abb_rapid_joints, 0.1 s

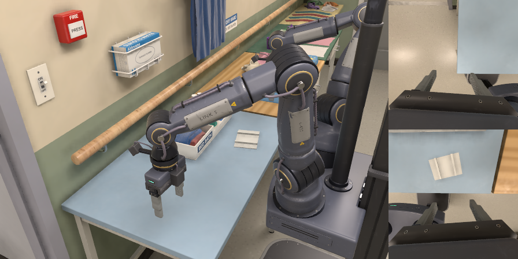R joints -50 -9 -43 118 -27 73 6, 313 -268 227, -1 0 -100, 18 -98 0, 79. L joints -27 3 -67 98 -13 68 -36, 311 480 221, 0 0 -100, 0 -100 0, 81. Torso joints 450. Base. Camera -128 1002 830, 48 -72 -50, -84 -53 -4
T_ROB_R: MoveAbsJ [-49.9,-8.9,-43.1,118.0,-26.9,73.4,6.1], vmax, fine, tool0;
T_ROB_R: g_MoveTo 78.7;
T_ROB_L: MoveAbsJ [-27.1,3.2,-67.4,98.0,-13.2,68.2,-36.3], vmax, fine, tool0;
T_ROB_L: g_MoveTo 80.9;
Set_torso [449.6];
Set_base [0.0,0.0,0.0];

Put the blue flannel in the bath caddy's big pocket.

Stop;
